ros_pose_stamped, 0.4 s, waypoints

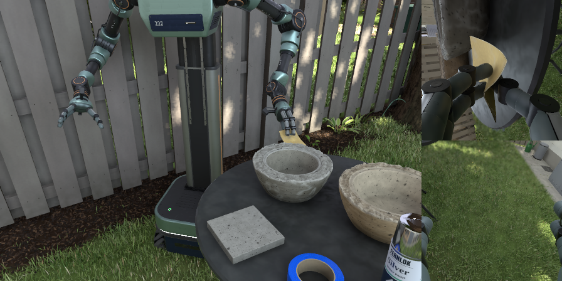R 442 -300 859, 79 49 -37, 60 -75 29, 126, tips 0 -75 146, 12 74 147, -12 74 147. L 244 478 797, 83 33 -45, -42 -17 -89, 0, tips 0 4 145, 12 -7 147, -12 -8 148. Camera 1401 528 1330, -86 -27 -44, -28 96 -4
right_pose: {position: {x: 0.4417, y: -0.2999, z: 0.8589}, orientation: {x: -0.749, y: -0.349, z: -0.559, w: 0.065}}
right_gripper: {position: 0.1261}
right_thumb: {thumb_x: 0.0000, thumb_y: -0.0749, thumb_z: 0.1456}
right_index: {index_x: 0.0115, index_y: 0.0736, index_z: 0.1467}
right_middle: {middle_x: -0.0115, middle_y: 0.0736, middle_z: 0.1467}
left_pose: {position: {x: 0.2445, y: 0.4782, z: 0.7972}, orientation: {x: -0.705, y: 0.477, z: -0.294, w: 0.435}}
left_gripper: {position: 0.0000}
left_thumb: {thumb_x: 0.0000, thumb_y: 0.0040, thumb_z: 0.1454}
left_index: {index_x: 0.0115, index_y: -0.0070, index_z: 0.1472}
left_middle: {middle_x: -0.0115, middle_y: -0.0084, middle_z: 0.1476}

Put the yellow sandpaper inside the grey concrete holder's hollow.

right_pose: {position: {x: 0.4417, y: -0.3002, z: 0.8588}, orientation: {x: -0.749, y: -0.349, z: -0.559, w: 0.065}}
left_pose: {position: {x: 0.2844, y: 0.5076, z: 0.8613}, orientation: {x: -0.728, y: 0.384, z: -0.262, w: 0.504}}
left_thumb: {thumb_x: 0.0000, thumb_y: -0.0039, thumb_z: 0.1416}
left_index: {index_x: 0.0115, index_y: 0.0006, index_z: 0.1442}
left_middle: {middle_x: -0.0115, middle_y: 0.0011, middle_z: 0.1437}
